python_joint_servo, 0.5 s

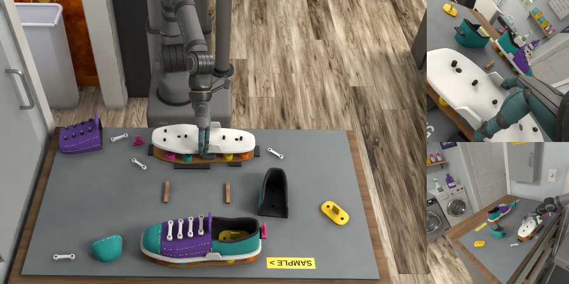R joints -10 -19 10 134 -18 31 34, 392 103 930, 0 0 -100, 100 -1 0, 81, tips 13 -13 102, 18 92 103, 3 93 104. Torso joints 441. Base. Camera 1359 125 1997, -67 0 -75, -1 100 1
arm.servo_j([-0.174, -0.331, 0.175, 2.343, -0.312, 0.537, 0.587])
arm.gripper.move(0.081)
arm.move_thumb(0.013, -0.013, 0.102)
arm.move_index(0.018, 0.092, 0.103)
arm.move_middle(0.003, 0.093, 0.104)
torso.move(0.441)
base.move(0.000, 0.000, 0.000)

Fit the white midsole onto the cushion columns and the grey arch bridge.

arm.servo_j([-0.208, -0.320, 0.106, 2.347, -0.226, 0.523, 0.517])
arm.gripper.move(0.079)
arm.move_thumb(0.010, 0.018, 0.104)
arm.move_index(0.017, 0.064, 0.108)
arm.move_middle(0.004, 0.074, 0.106)
